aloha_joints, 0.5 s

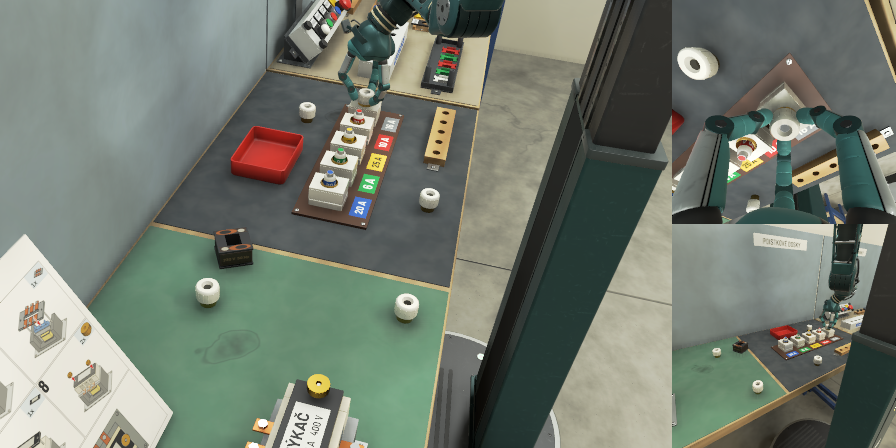R joints 67 16 68 40 -82 92, 300 -330 69, 0 1 -100, -96 -28 0, 33, tips 0 -24 152, 22 13 152, -21 12 152. Torso joints 827. Base. Camera 178 975 749, 10 -78 -62, -98 -18 8
[1.163, 0.281, 1.189, 0.706, -1.427, 1.606, 0.22, 0.000, -0.024, 0.152, 0.022, 0.013, 0.152, -0.021, 0.012, 0.152, 0.827, 0.000, 0.000, 0.000]

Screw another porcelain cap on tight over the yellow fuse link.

[1.163, 0.280, 1.187, 0.707, -1.421, 1.609, 0.33, 0.000, -0.032, 0.152, 0.029, 0.016, 0.152, -0.028, 0.016, 0.152, 0.827, 0.000, 0.000, 0.000]
